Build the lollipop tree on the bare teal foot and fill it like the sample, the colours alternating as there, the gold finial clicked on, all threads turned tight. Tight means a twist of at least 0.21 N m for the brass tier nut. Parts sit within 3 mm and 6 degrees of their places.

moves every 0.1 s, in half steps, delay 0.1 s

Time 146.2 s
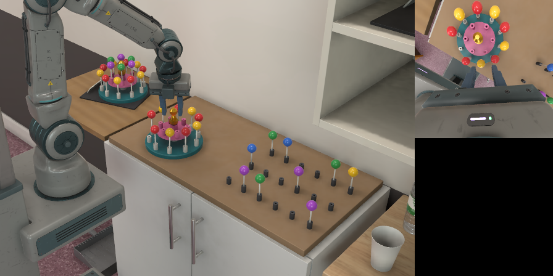C532 R480701603504598518599499487036e408596562

R618510459505534493500
R618510459505536493500
R616510459505536493500
R616510459505536493500
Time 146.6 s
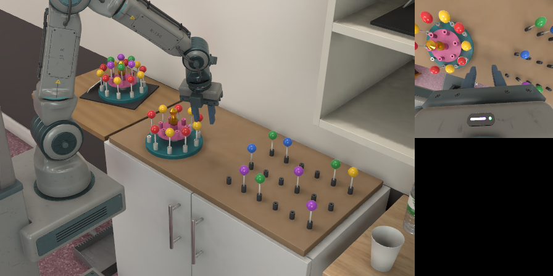C532 R503703595512597520593496463036e422598568

R616510459505534493500
R617510461507534494500
R616510459507534494500e577534523
R616510459505536493500
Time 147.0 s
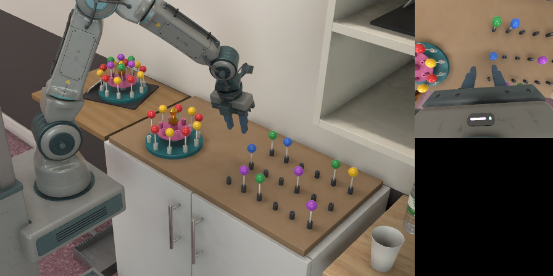C532 R527705587520596520581495442036e437603573

R615508460505536493500
R615508460505536493500
R616510459507534494500
R616510459507534494500
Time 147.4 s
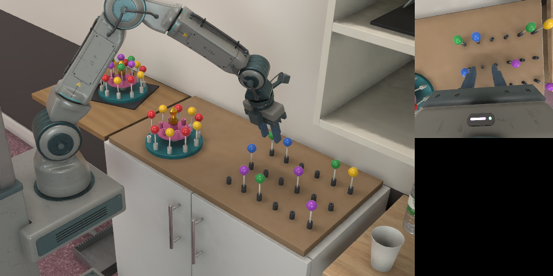C532 R550707578528594517564495423036e453611577

R616508459505536493500
R616508459505536493500
R615510460506534492500
R617510457508534492500
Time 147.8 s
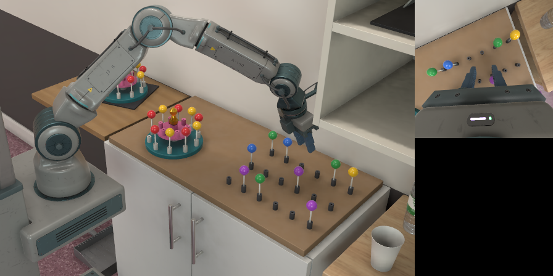C532 R573708570535593513543496410036e469623577

R616510459507536494500
R608518462505534493500
R595528467505532493500
R568536475504524495500
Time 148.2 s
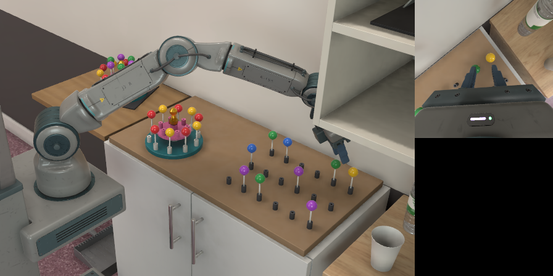C532 R595712562541591508521499402036e484641574

R536546487502514496500
R512546497502506496500
R501538503501502498500
R500526500
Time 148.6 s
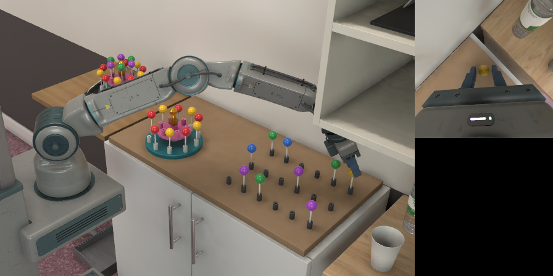C532 R602720559544590505512500401036e491654571

hold
hold
hold
hold
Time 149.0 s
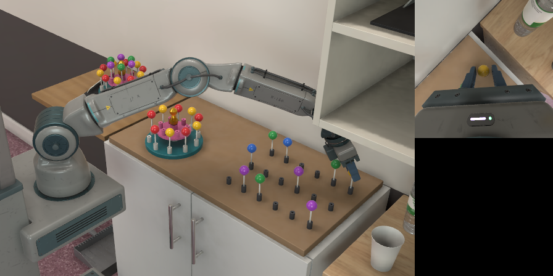C532 R602723559543590505512500401036e491655571

hold
R500500500500500500485
hold
hold
hold
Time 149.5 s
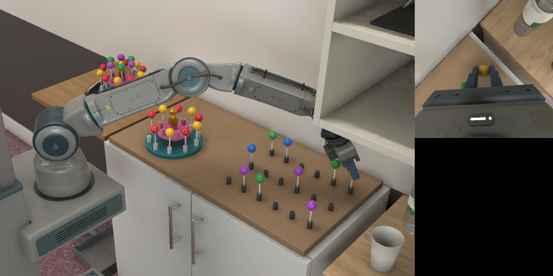C532 R602723559543590505512500401026e491655571

R499490502
R499472502
R499442502500494500500
R499416502500484500500
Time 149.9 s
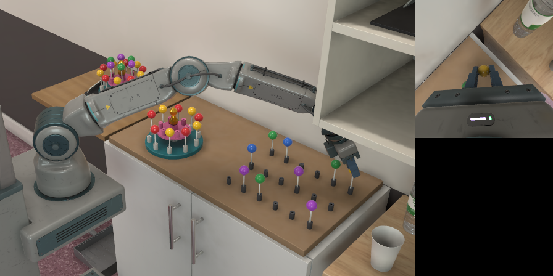C532 R602719559543590505512500401026e491654571

R489400506500474500500e485468485
R470394513500468500500
R442406527502464501500
R416430538502462501500
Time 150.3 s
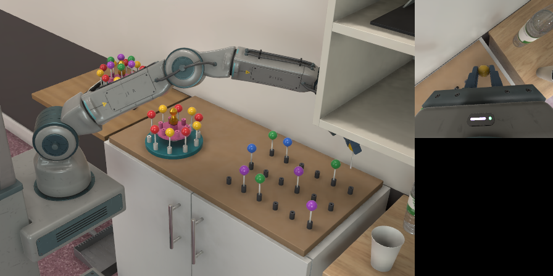C532 R599700561542590513530500405026e488647569

R397460547502462501500
R386482551499462502500
R384496552499462502500
R385500550499462502500
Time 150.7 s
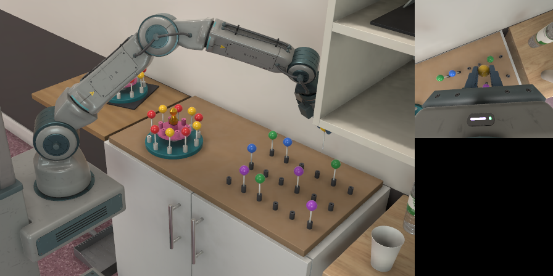C532 R575692572536590525557500418026e469622571

R385500550501462503500
R384500548501462503500
R384500548501462503500e426452499
R383500550499462502500
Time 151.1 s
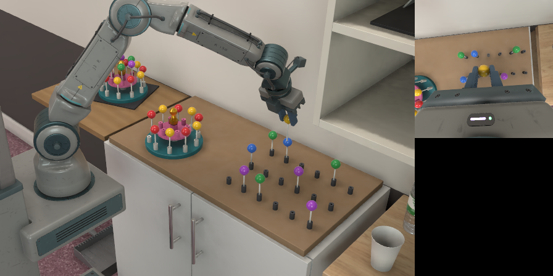C532 R555692581529590533574501433026e457612570

R385498550499462502500
R384498548499460502500
R384498546501460503500
R384500548501462503500
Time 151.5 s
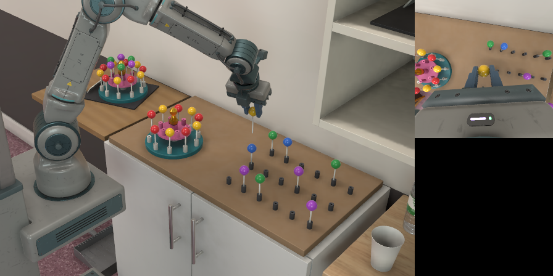C532 R528692592517590540591501458026e438603569

R385500549499462502500
R384500548499462502500
R384498548499462502500
R384498548501462503500
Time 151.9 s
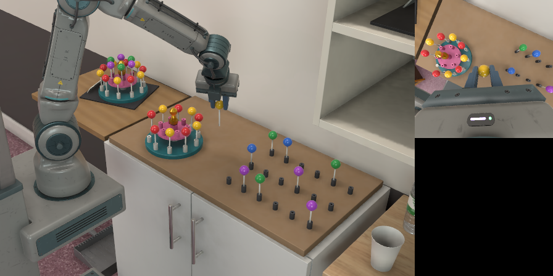C532 R505692601506590543599502483026e424598566

R384498548501462503500
R384498548499462502500
R382500545499462502500
R382500545499462502500
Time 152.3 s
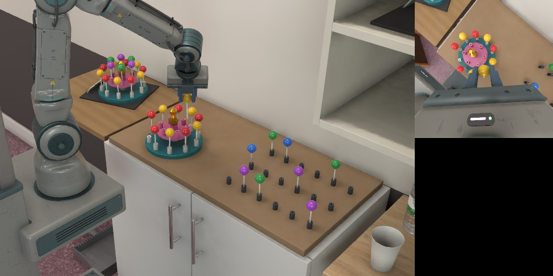C532 R484692610495590543600503507026e415596564

R387512545501462503500
R392530543499462502500
R413552534499464502500
R443568521500468500500
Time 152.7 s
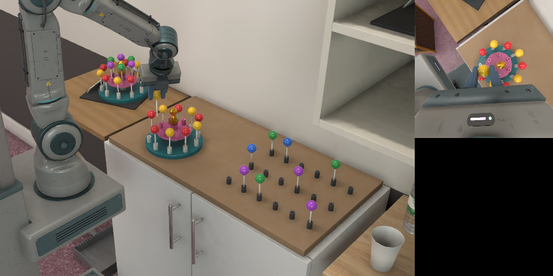C532 R462696618483590540594504533026e405596561

R472568510502478501500
R490552502500488500500
R498530499500496500500
R500514500
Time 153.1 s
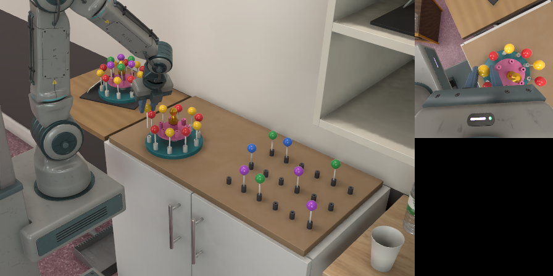C532 R456708620477590537589504545026e412596566

hold
hold
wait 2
R503506499498500499500
R503514497497500497500
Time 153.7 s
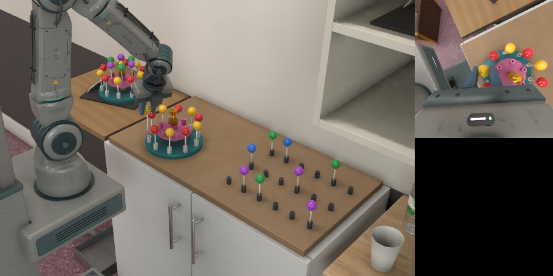C532 R456709620477590537589504545026e413596566

R503520499
R503522499
R500522500
R501524498
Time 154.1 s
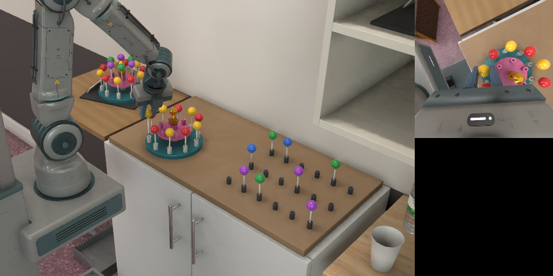C532 R457712620479591536589503545026e415597568

R498526499
R500528500
R500522500
R502516501
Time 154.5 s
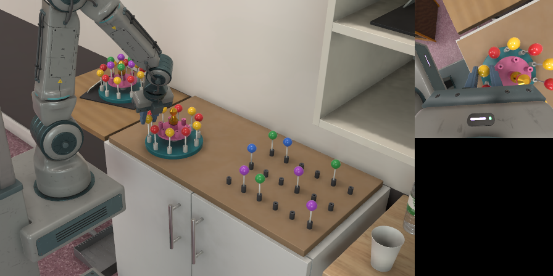C532 R457717620479591536589503545026e419597570

R500508500
hold
hold
R500500500498500499500
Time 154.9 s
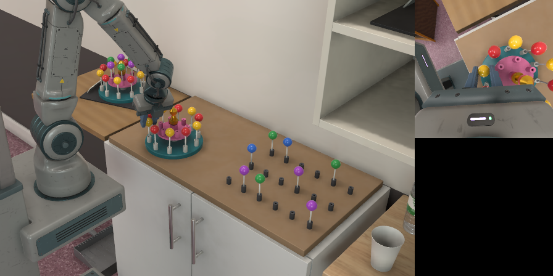C532 R457719620479591537589503545026e421598571

R500500500498500499510
hold
hold
hold
